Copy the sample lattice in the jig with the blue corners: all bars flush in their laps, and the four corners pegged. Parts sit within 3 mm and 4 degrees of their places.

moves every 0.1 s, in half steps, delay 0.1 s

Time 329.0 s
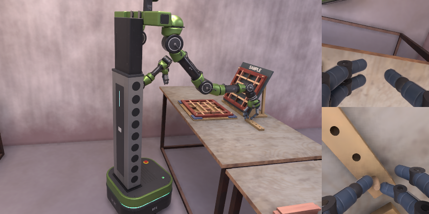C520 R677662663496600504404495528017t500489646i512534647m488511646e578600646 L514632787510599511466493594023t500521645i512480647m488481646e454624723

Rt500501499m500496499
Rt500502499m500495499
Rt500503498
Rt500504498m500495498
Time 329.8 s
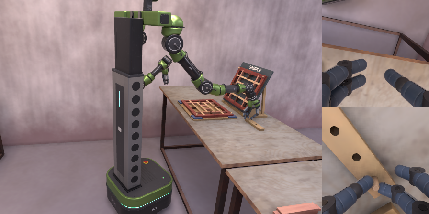C520 R677662663496600504404495528015t500489645i512534647m488509645e578600646 L514632787510599511466493594023t500521645i512480647m488481646e454624723

R497482500
R499478499
R499478499
R497476500
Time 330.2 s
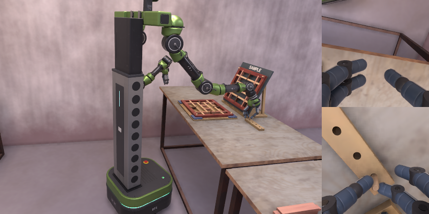C520 R677659663496600504404495528015t500489646i512534647m488509645e578600646 L514632787510599511466493594023t500521645i512480647m488481646e454624723

R499474501
R497468500
R496460499
R489452500501500499500
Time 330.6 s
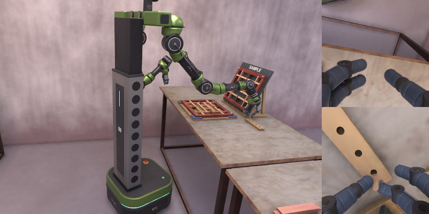C520 R677655663496600504404495528015t500489646i512534647m488509645e578600646 L514632787510599511466493594023t500521645i512480647m488481646e454624723

R475450502500500497500
R456454521500496497500
R436464549500490497500
R420476584500482497500
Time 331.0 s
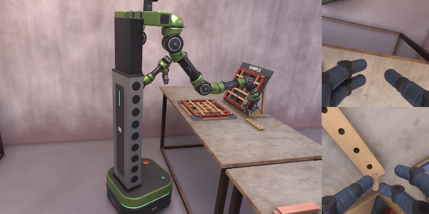C520 R673647665498600504404496527015t500489646i512534647m488509645e573604647 L514632787510599511466493594023t500521645i512480647m488481646e454624723

R411484612501476499500
R410488632501472499500
R413492643500468500500
R417496653500466500500
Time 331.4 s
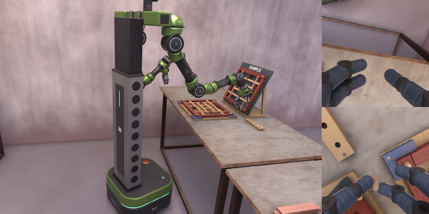C520 R659644683499600504401498514015t500489646i512534647m488509645e563609652 L514632787510599511466493594023t500521645i512480647m488481646e454624723

R423498659500464503500
R428500664501464501500
R433502666501462501500
R435506669501462501500
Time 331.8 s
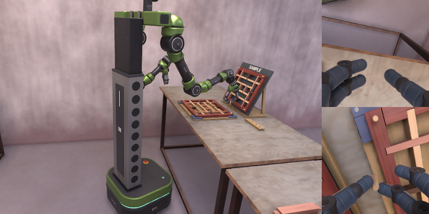C520 R646644710497600503400497493015t500489646i512534647m488509645e559608662 L514632787510599511466493594023t500521645i512480647m488481646e454624723

R438506672501462501500
R440506673501462501500
R440506673500462500500
R442506665500466500500
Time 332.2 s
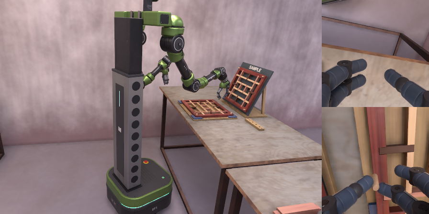C520 R636646739496600502404497471015t500489646i512534647m488509645e560602675 L514632787510599511466493594023t500521645i512480647m488481646e454624723

R450508646503470500500
R462512615503476500500
R478520577503484500500
R489524544
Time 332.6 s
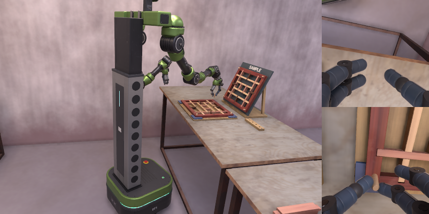C520 R627648763495600501411496455015t500489646i512534647m488509645e561592688 L514633787510599511466493594023t500521645i512480647m488481646e454624723

R498528518503496500500
R500526506
R500520500
R500512497
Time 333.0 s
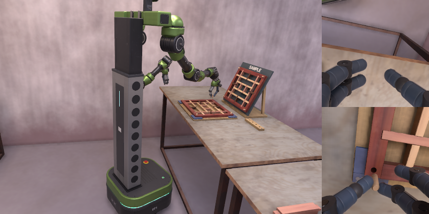C520 R627653767495600502412496453015t500489646i512534647m488509645e561590689 L514633787510599511466493594023t500521645i512480647m488481646e454624723

hold
hold
hold
hold
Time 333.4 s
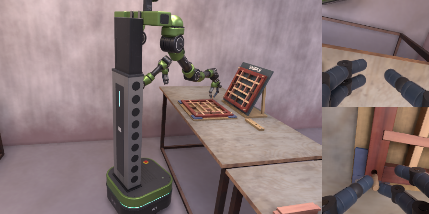C520 R627654767495600502412497453015t500489646i512534647m488509645e561590689 L514633787510599511466493594023t500521645i512480647m488481646e454624723

hold
hold
R500498497
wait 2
R501498496496500499500
R501500496492500500500
R501502496
R499504496
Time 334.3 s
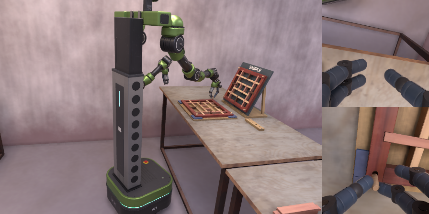C520 R628654767495600499412495453015t500489646i512534647m488509645e562588691 L514632787510599511466493594023t500521645i512480647m488481646e454624723

R499506496
R497506497
R499508499
R499506499
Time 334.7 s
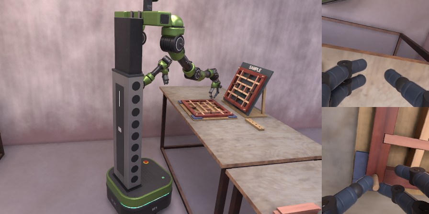C520 R628655767495600498412495453015t500489646i512534647m488509645e562587691 L514633787510599511466493594023t500521645i512480647m488481646e454624723

hold
R499502496
hold
hold
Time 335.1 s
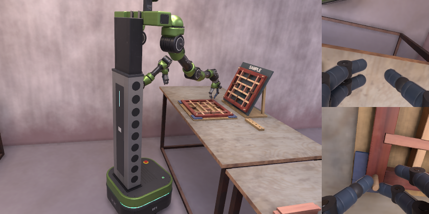C520 R628656767495600498412495453015t500489646i512534647m488509645e562587691 L514633787510599511466493594023t500521645i512480647m488481646e454624723

hold
R499504499
R499508499
R499512499
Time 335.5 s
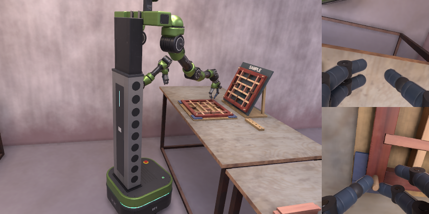C520 R628657767495600498412495453015t500489646i512534647m488509645e563587691 L514633787510599511466493594023t500521645i512480647m488481646e454624723

R499512499
R497512497
R497508497
R499506499
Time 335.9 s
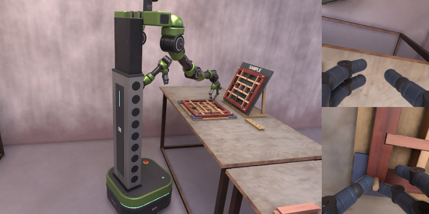C520 R628659767495600498412495453015t500489646i512534647m488509645e563586692 L514633787510599511466493594023t500521645i512480647m488481646e454624723

R500504497
Rt500501500m500496499
Rt500500501
Rm500496500
